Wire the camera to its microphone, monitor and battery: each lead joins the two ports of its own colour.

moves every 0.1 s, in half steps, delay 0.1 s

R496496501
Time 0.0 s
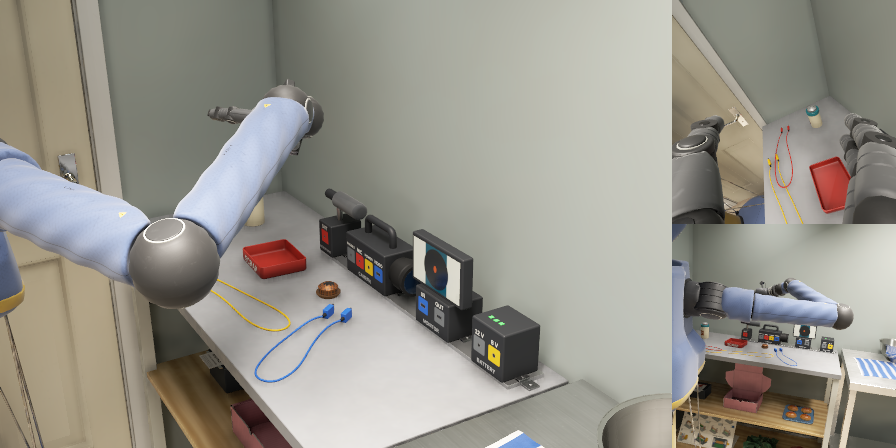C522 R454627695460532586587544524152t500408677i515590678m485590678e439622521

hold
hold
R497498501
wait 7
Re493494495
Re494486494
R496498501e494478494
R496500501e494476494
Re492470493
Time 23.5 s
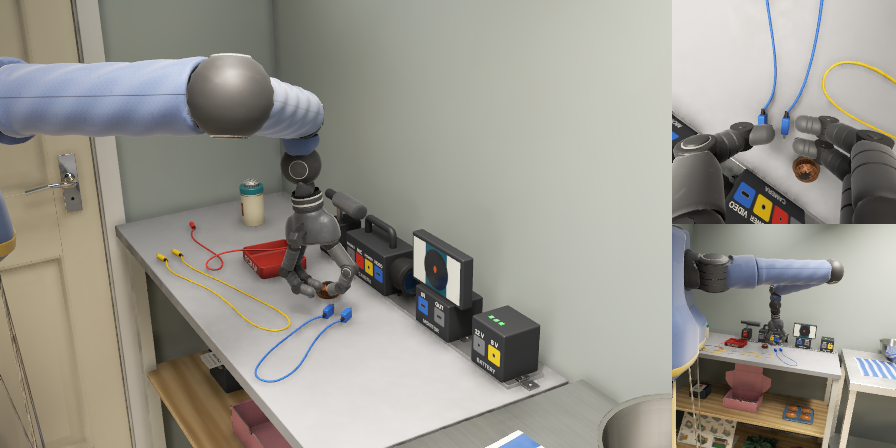C522 R487698643513599494412514545021t500478659i515521660m485521660e459574550

R497496501
hold
hold
hold
R499506502t500501500i500499500m500499500
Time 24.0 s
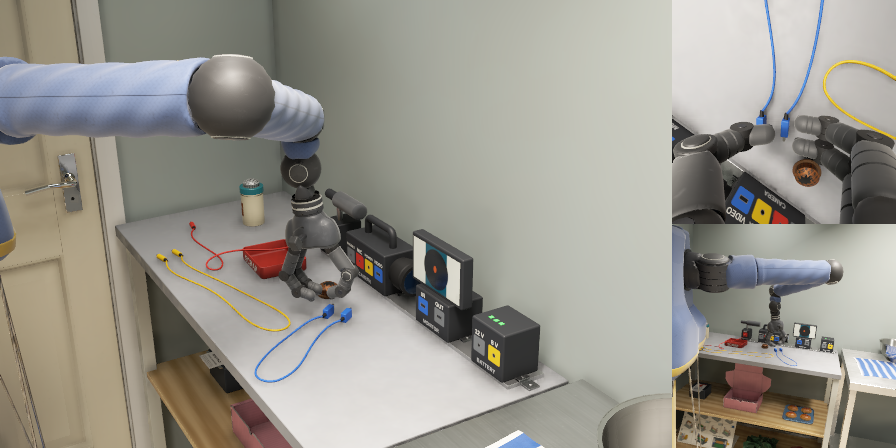C522 R487698643513599494412514546021t500478659i515521660m485521660e459574550

R501518503
R503522503499500502500
R501522503e506504513
R499518502
R497516501
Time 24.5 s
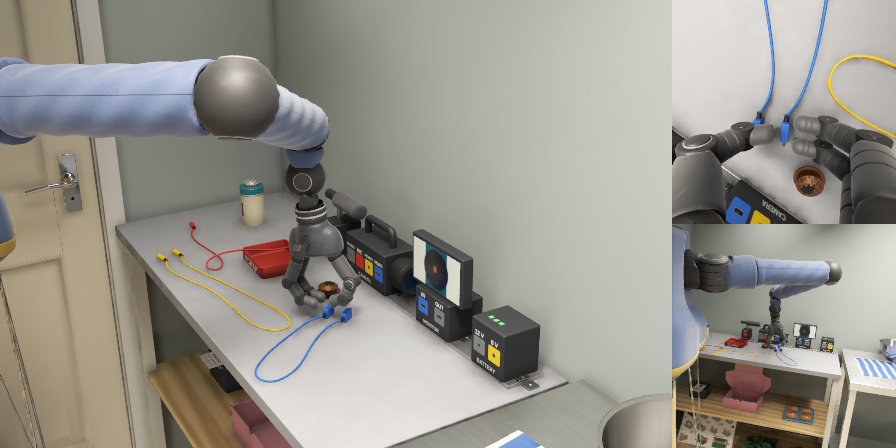C522 R488704643512599494412514545019t500479659i515520660m485520660e460575553

R496512501
R497508501t500504500i500496500m500496500
Rt500505500i500495500m500495500
Ri500495500m500495500
Rt500504500i500495500m500495500
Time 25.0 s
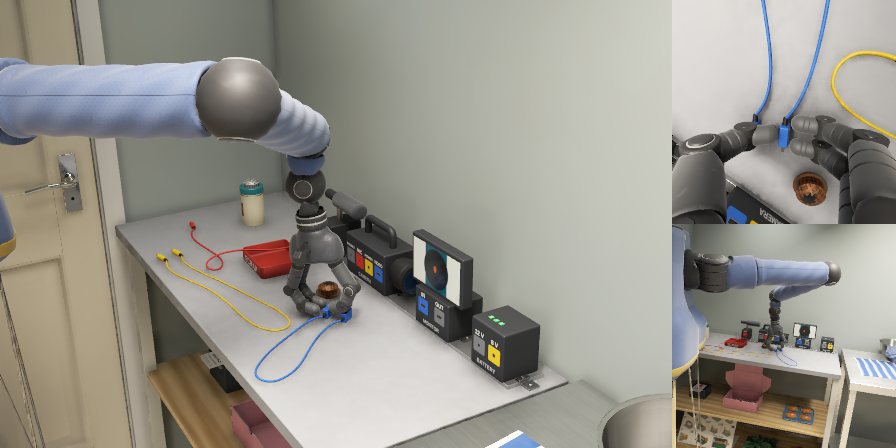C522 R488706644512599494412514545011t500483659i515516660m485516660e460576553

Rt500503500i500495500m500495500
Rt500503500i500495500m500495500
Rt500498500i500495500m500500499
Ri500495500m500501500
Rt500501499i500500499m500498499
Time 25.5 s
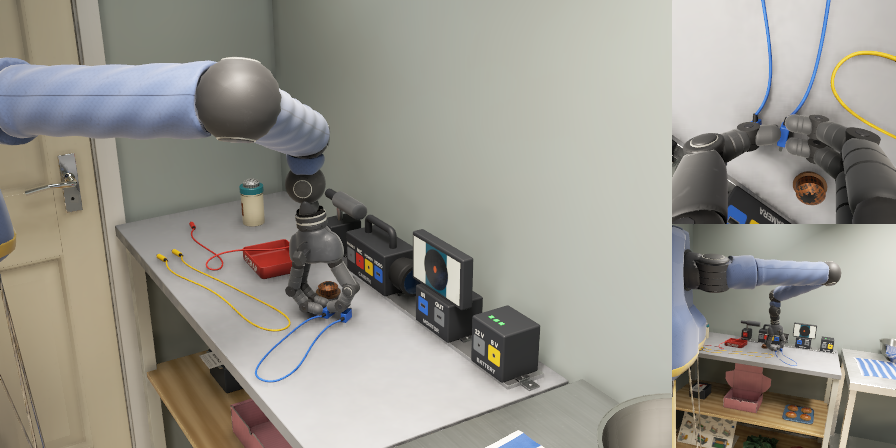C522 R488706644512599494412514545005t500483659i515509660m485513660e460576553

Rt500503499i500501499
R496496499i500501499m500497499
R494488500498500495500
R490480503495500490500
R480478510488500479500m500497499
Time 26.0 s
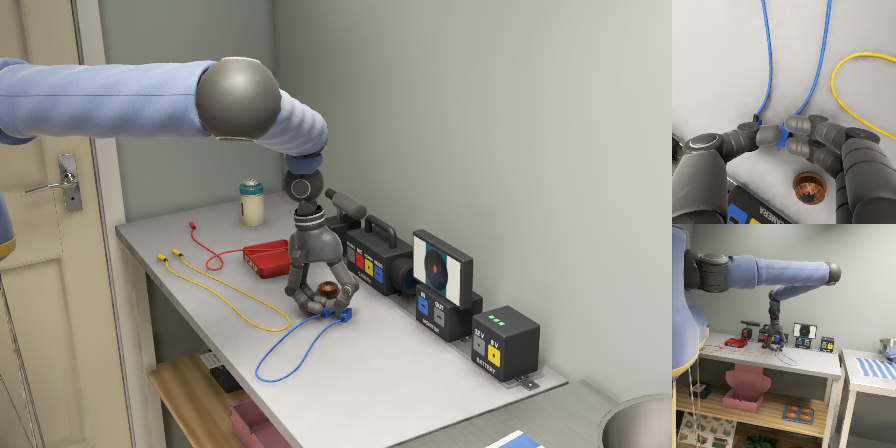C522 R488705644515599492412517545004t500485659i515510659m485512660e461575554

R469486515483500469500
R466496518481500464500t500502499
R469504515480500466500e538488615
R478510509486500474500
R485514505492500487500
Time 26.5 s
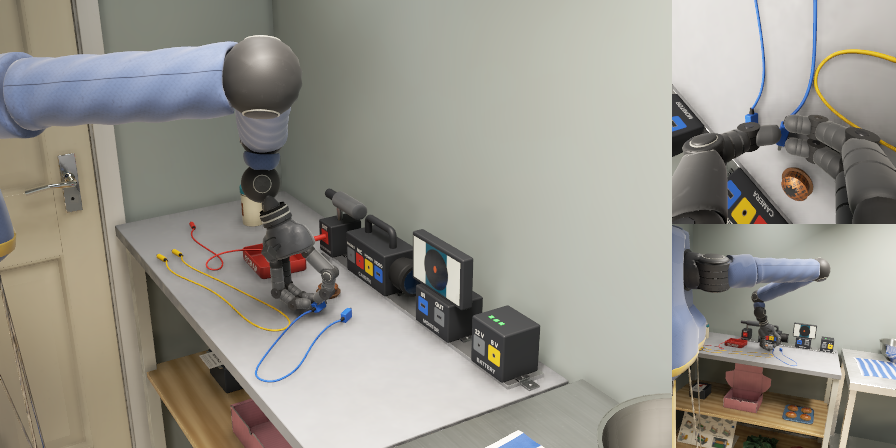C522 R482704647541589479421546541003t500485659i515510659m485512660e469572577

R489512500
R491504501501500503500m500498499
R490500503506502508500t500501500m500499500
R490500505507504515500t500499500i500501500m500501500
R490500503511508518500t500498500i500503500m500502500
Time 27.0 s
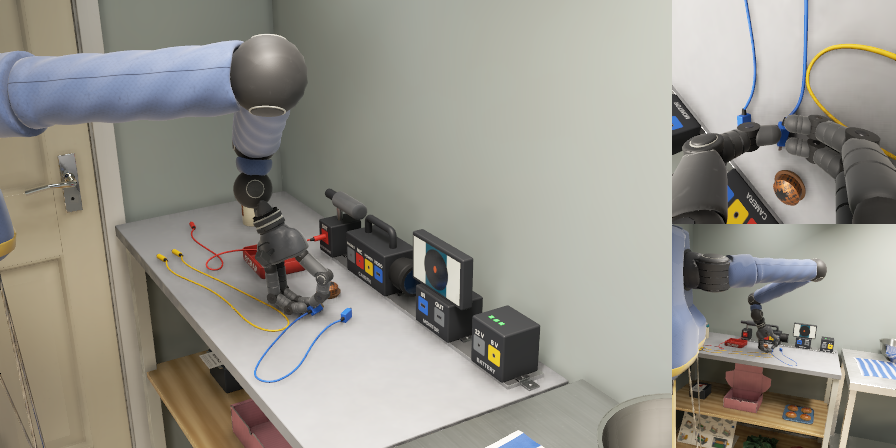C522 R480706647537591480420543543004t500485659i515510659m485513661e469573576

R492502504514510522500t500496500i500504500m500503499
R496502499517512529500t500496500i500504500m500504499
R501502496521514537500t500496500i500503500
R505502493526514541500m500502500e463520400
R507504492530514542500e463524413
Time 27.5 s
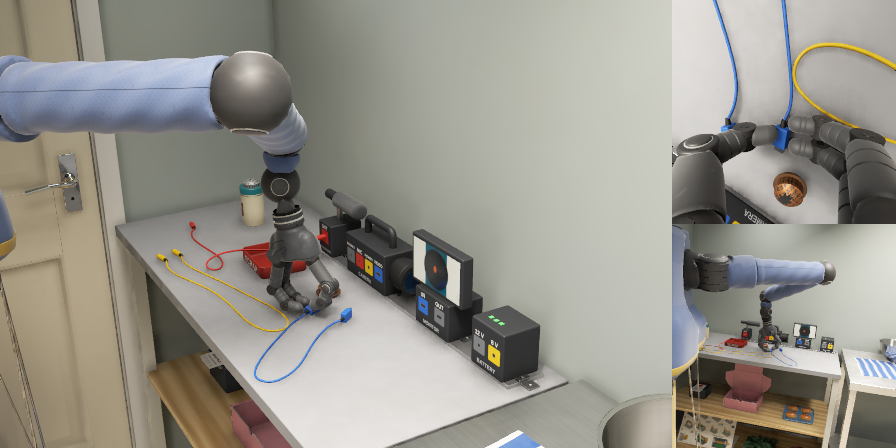C522 R479708647510599493418512556013t500480657i515514659m485517660e462576557

R509506493529508538500e466524427
R506508494525502532500t500499502
R503506497515500518500i500502500
R500500500i500504500m500502500
R495500502499500497500
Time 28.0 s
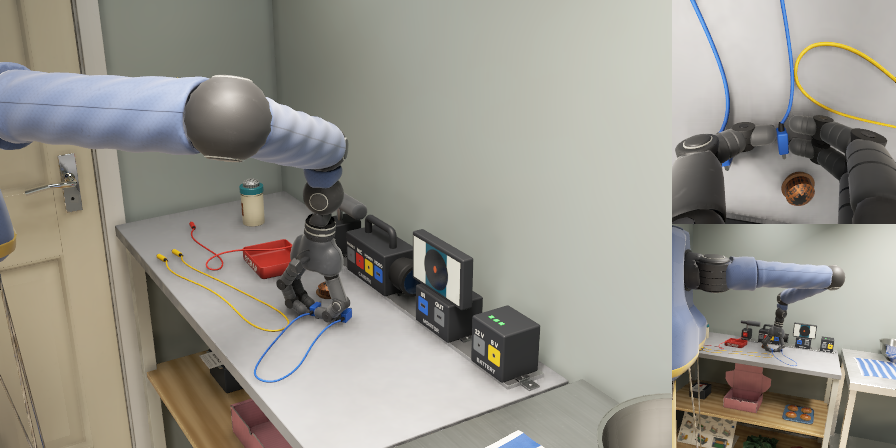C522 R481709647488599509421485559015t500480658i515516659m485518660e457580546

R495502502494500492500i500503501
R495502502490500486500
R496504501488500485500
R496502501489500488500
R496502501493500491500
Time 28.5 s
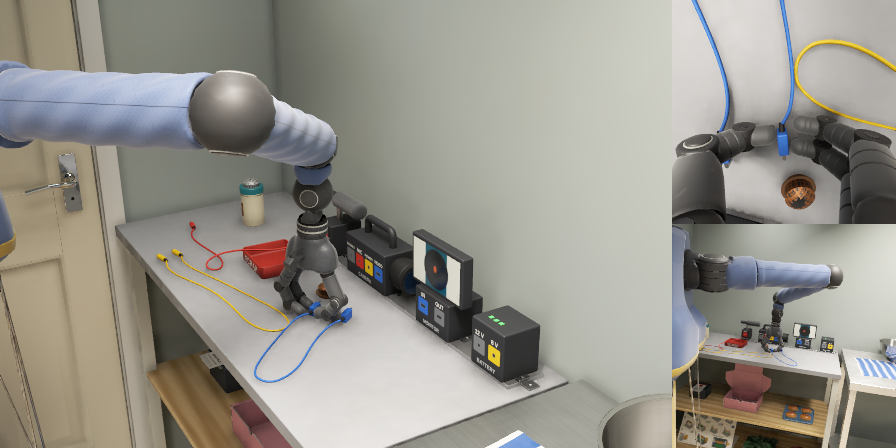C522 R481710647497600502420497560017t500480658i515519660m485519660e459579550

R496502501496500494500t500499502
hold
hold
R498496499t500495501i500505500m500504500
R497490501
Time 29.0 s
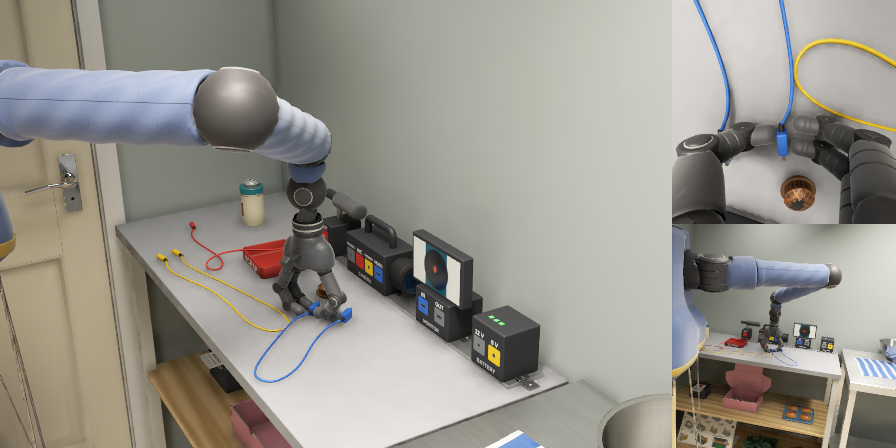C522 R481710647500600500420500560018t500479659i515519660m485520660e460579552

R497482501t500494501
R497472501t500498500i500501500
R496464501t500501499
R496460501
R497460501
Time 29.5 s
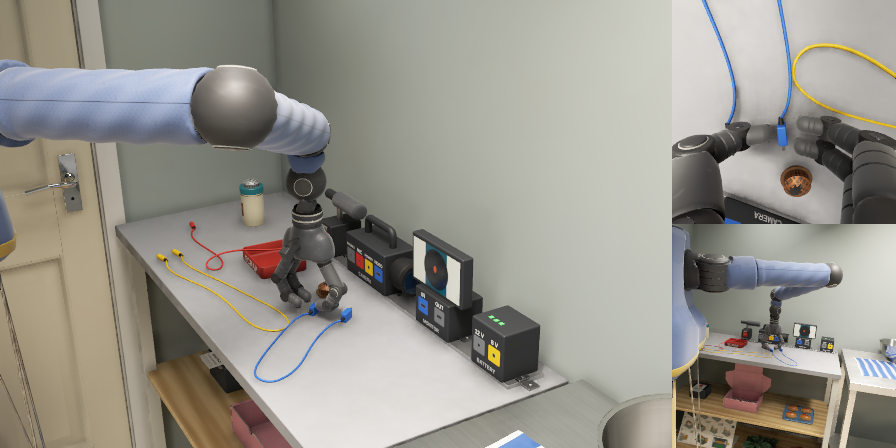C522 R480703647500600500420500560025t500475659i515523660m485523660e459577550

R499466502e496488492
R497478501e499490497
hold
hold
R498498499
